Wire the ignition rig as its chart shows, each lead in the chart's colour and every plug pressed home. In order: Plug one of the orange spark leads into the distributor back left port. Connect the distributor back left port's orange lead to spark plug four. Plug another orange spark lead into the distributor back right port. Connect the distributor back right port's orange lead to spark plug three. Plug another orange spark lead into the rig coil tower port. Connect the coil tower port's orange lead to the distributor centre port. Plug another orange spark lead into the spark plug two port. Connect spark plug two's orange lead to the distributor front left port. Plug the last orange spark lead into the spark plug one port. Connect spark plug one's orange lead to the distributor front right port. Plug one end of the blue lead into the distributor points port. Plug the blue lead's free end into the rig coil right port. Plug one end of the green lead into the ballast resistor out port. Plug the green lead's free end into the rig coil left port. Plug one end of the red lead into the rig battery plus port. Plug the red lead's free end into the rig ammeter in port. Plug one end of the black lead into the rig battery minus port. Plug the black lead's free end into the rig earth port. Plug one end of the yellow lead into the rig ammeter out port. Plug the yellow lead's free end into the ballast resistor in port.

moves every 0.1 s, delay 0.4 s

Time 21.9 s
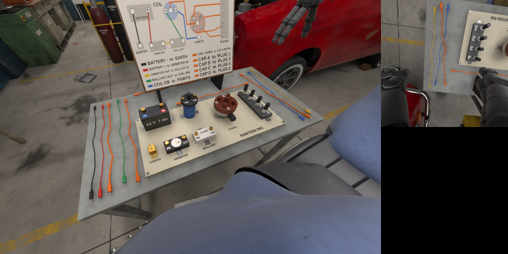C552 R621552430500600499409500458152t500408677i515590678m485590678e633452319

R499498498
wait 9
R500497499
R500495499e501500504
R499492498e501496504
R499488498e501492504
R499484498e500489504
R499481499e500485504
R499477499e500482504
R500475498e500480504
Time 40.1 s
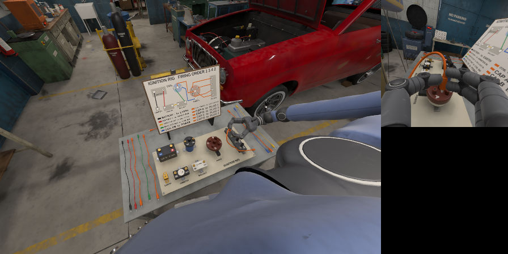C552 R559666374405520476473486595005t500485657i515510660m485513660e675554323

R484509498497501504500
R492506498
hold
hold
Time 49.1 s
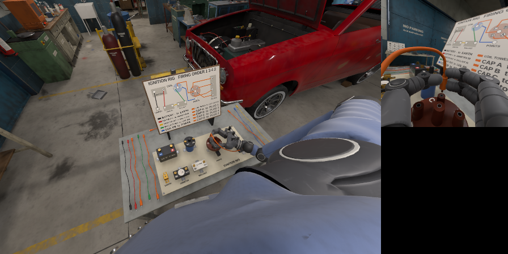C552 R533682375405493530530491595005t500485657i515510660m485513660e660586339

hold
R501502499502500502500
R502506499503500504500
R500507499502500504500
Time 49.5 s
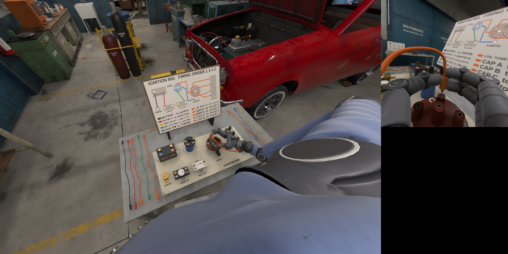C552 R533682375405493530530491595005t500485657i515510660m485513660e660586339

R497503500
R495501500
R496501500
R497501500
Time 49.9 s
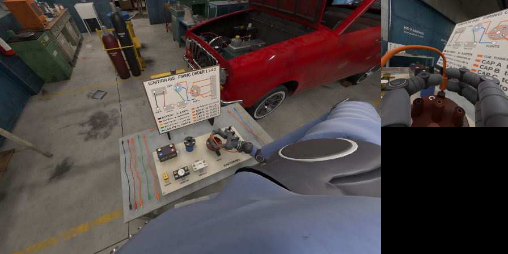C552 R534684375405490529530490595005t500485657i515510660m485513660e659589339

R498502500
R498503500e495505504
R499505499
R499506499
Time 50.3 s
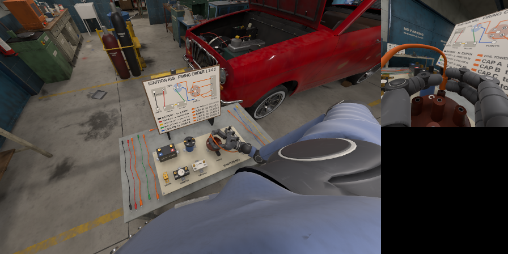C552 R533685376405489529531490595004t500485657i515511660m485512659e657592340

R499507499
R498507499
R497506500
R499506499
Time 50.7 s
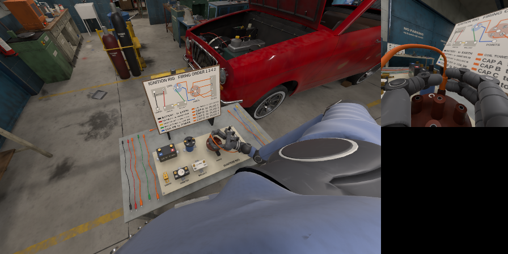C552 R533686376405489529531490595004t500485657i515511660m485512659e656593341

R501506498
R500506499
R499506500t500516491i500487492m500486493
R498506500
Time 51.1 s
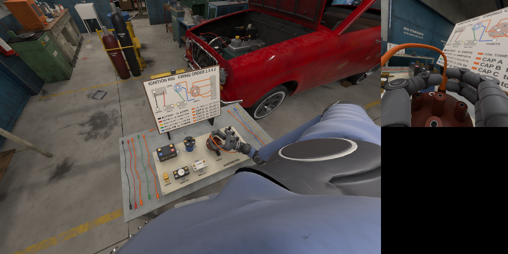C552 R532687377405489529531490595004t500485657i515511660m485512659e655594342

hold
hold
R499502499
R500498498
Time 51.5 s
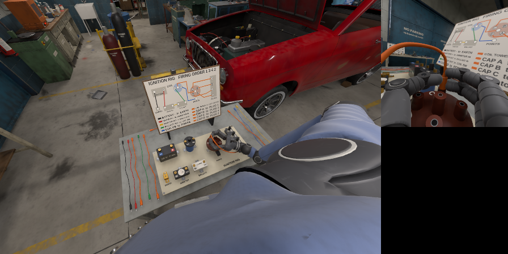C552 R533687376405488529531490595004t500485657i515511660m485512659e656594342

R499497498
hold
hold
Rm500486493
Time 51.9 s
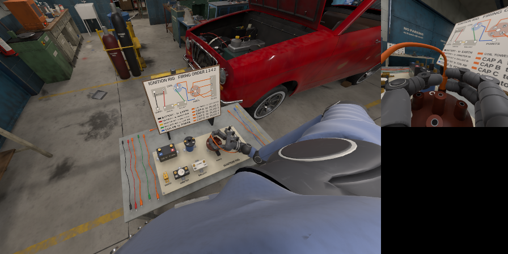C552 R533687376405489530531490595004t500485658i515511660m485513660e656594341

R499498498t500510494i500493495m500492495
Rt500499498i500504498m500502498
Rt500491501i500512500m500509500
Rt500490502i500513501m500510501
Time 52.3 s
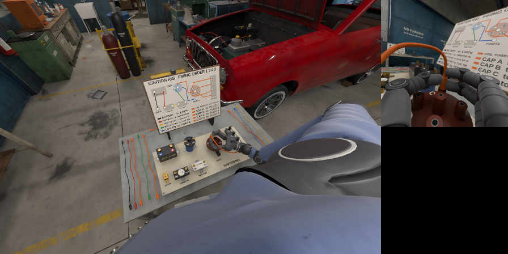C552 R533687375405489530531490595004t500485658i515511660m485513660e656593340

Rt500491502m500509501
Rt500497501i500504501m500504501
Rm500501500
Rt500501500
